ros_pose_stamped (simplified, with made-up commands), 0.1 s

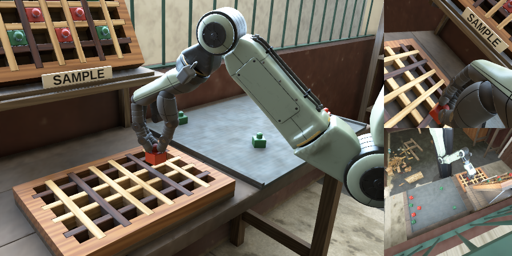R 301 408 105, 1 0 -100, 61 79 1, 6, tips 19 42 148, 31 66 149, 9 69 149, -14 51 68. Base. Camera -332 433 393, 92 -14 -37, -15 -99 3
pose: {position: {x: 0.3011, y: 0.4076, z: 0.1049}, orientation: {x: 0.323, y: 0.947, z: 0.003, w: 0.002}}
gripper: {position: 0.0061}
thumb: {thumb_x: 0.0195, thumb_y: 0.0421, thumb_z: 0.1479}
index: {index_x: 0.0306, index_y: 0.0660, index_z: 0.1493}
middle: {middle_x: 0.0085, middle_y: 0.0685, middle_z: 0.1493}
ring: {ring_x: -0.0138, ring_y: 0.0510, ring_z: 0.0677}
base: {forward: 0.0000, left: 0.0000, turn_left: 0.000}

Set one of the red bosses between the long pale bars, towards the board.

pose: {position: {x: 0.2848, y: 0.4230, z: 0.0940}, orientation: {x: 0.345, y: 0.939, z: 0.007, w: 0.001}}
gripper: {position: 0.0000}
thumb: {thumb_x: 0.0198, thumb_y: 0.0484, thumb_z: 0.1462}
index: {index_x: 0.0300, index_y: 0.0635, index_z: 0.1487}
middle: {middle_x: 0.0082, middle_y: 0.0656, middle_z: 0.1481}
ring: {ring_x: -0.0137, ring_y: 0.0510, ring_z: 0.0676}
